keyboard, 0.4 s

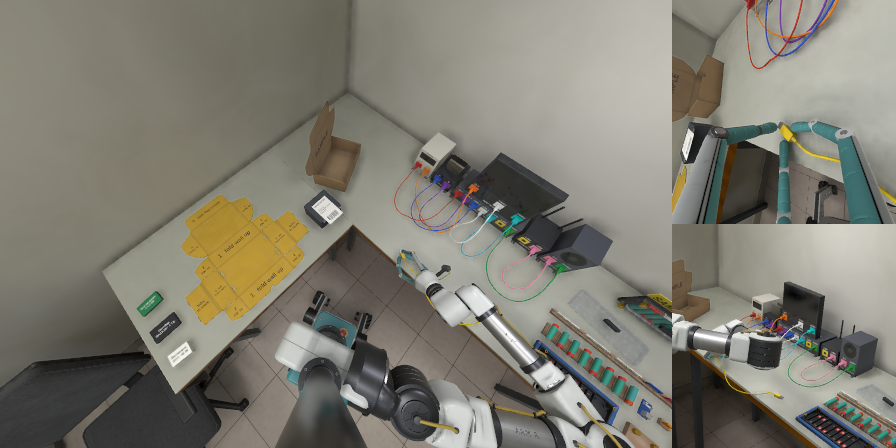R 275 910 225, -23 65 73, 19 76 -62, 24, tips 0 -19 200, 16 9 200, -16 9 200. Base. Camera 930, -1 93 37, 100 1 0

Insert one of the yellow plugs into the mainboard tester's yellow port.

> f3 x11 thumb 0 6 0 index -5 -3 0 middle 5 -3 0
